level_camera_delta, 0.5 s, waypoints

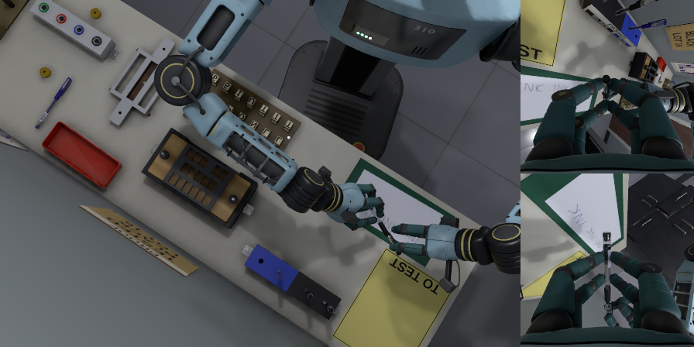R 236 1063 41, 73 66 -15, 60 -53 59, 3, tips 18 -10 130, 19 10 130, -19 10 130, -19 -10 130. L 278 1008 -21, -67 74 5, -72 -67 15, 3, tips 18 8 130, 19 -11 131, -19 -3 130, -19 6 130. Base. Camera 1186, -1 99 11, 100 1 0

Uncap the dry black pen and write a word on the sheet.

R500500500500500500497t500516492i500474484m500475485r500525485 L510483476500500500497t500473483i500540468m500538466r500462468 B500500500
